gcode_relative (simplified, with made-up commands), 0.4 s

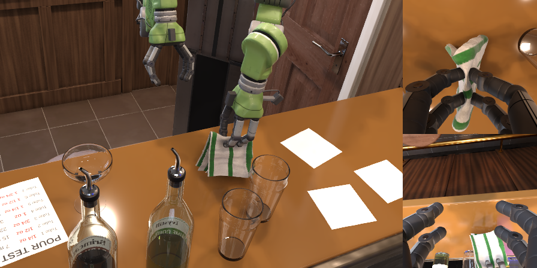R 445 20 1197, 32 28 -91, -65 76 0, 66, tips 18 -41 147, 18 41 147, -18 41 147, -18 -41 147. L 608 252 1184, 12 -9 -99, 80 60 4, 0, tips 18 4 146, 18 -12 146, -18 -10 146, -18 6 146. Camera 1470 397 1894, -75 -20 -63, -33 94 11

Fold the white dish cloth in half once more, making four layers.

T1 G91 G1 X-0.4 Y-0.2 Z0.1 A0.0 B0.0 C0.0 S65.3
T2 G91 G1 X-26.5 Y-22.0 Z-28.8 A4.2 B-5.0 C-0.1 S0.0
